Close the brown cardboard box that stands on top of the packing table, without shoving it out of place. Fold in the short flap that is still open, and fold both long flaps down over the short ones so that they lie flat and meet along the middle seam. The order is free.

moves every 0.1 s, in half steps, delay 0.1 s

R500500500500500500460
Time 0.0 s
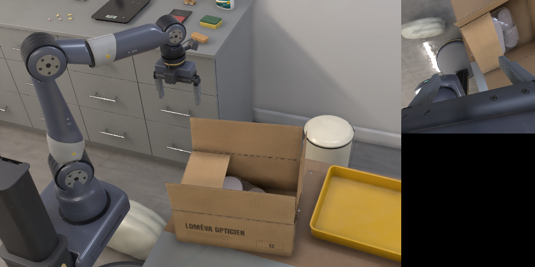C541 R468717543500600500592500461110e394648505

R520506491500500498460
R551516479503500496460
R577524467503500494460
R590528462501500492460
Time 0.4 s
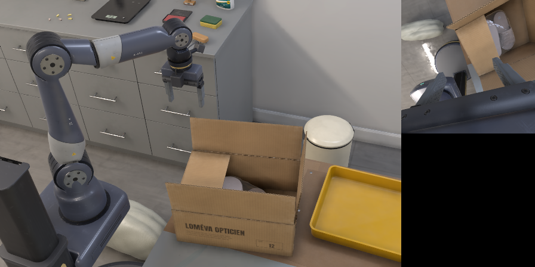C541 R476719540501600501592499461085e397649506

R594526461501500490460
R594524461501500490460
R597522459501500490460
R597522459499500490460
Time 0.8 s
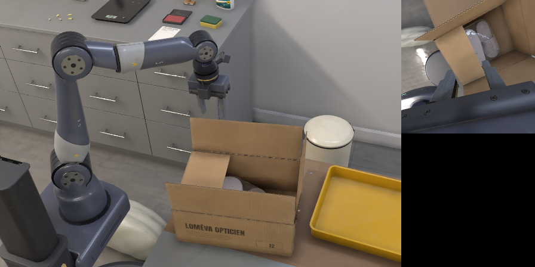C541 R494724533507600502592495461053e410651508

R595522459499500490460
R595522459499500490465
R594520461499500490500
R594520461499500490500
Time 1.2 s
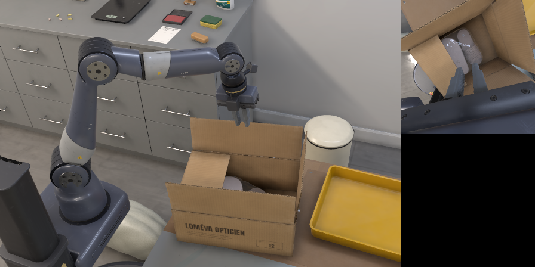C541 R517730523514599502591488461013e425656508

R597524459499500490500
R594526461499500490500
R594528461497502490500
R592528463497502490500
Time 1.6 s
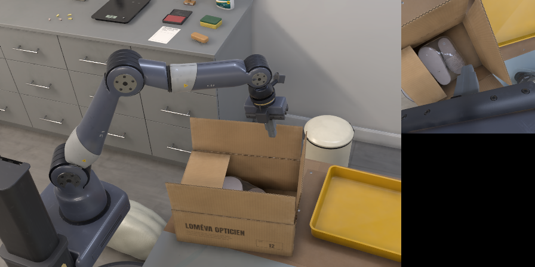C541 R536734516520598502591483461000e441665506

R592532461497500490500
R590538462499500490500
R584546463499500490500
R575550470497500490500
